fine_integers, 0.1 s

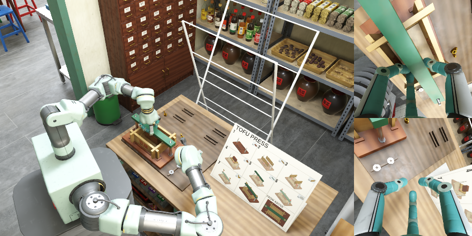R 520 -87 144, 42 36 -83, 72 -69 7, 29, tips 0 -22 146, 19 11 147, -19 11 147. L 447 206 129, 8 3 -100, 96 28 8, 23, tips 0 32 146, 7 -11 141, -6 -11 141. Base. Camera 17 -775 1243, 37 62 -69, 86 -51 1
51980,-8654,14413,-26165,-11543,-8211,2862,0,-2239,14637,1946,1109,14678,-1935,1076,14667,44722,20568,12934,18584,24767,1042,2303,0,3242,14638,698,-1128,14080,-608,-1133,14059,0,0,0

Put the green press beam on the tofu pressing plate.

51979,-8645,14412,-26162,-11540,-8205,2855,0,-2242,14633,1975,1071,14622,-1926,1031,14648,44706,20555,12199,18581,24753,1040,820,0,233,13239,397,963,13281,-306,958,13259,7,-4,-2
